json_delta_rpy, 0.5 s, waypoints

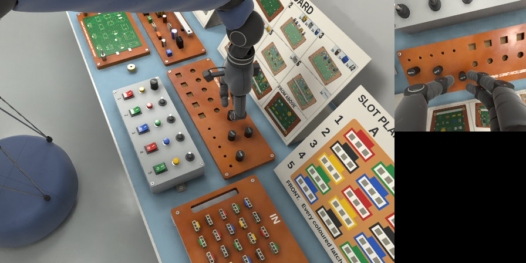R 767 -632 71, 0 1 -100, 38 93 1, 25, tips 0 -25 177, 15 23 178, -15 23 178. Base. Camera 393 -1055 779, 30 48 -83, 85 -52 1

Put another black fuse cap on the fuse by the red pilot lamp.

{"arm": {"position": {"x": 1.8, "y": 2.4, "z": -26.6}, "rotation": {"roll": 0.0, "pitch": -0.1, "yaw": 0.0}, "thumb": {"thumb_x": 0.0, "thumb_y": -0.4, "thumb_z": 0.2}, "index": {"index_x": 0.0, "index_y": 0.4, "index_z": 0.1}, "middle": {"middle_x": 0.0, "middle_y": 0.2, "middle_z": 0.1}}}
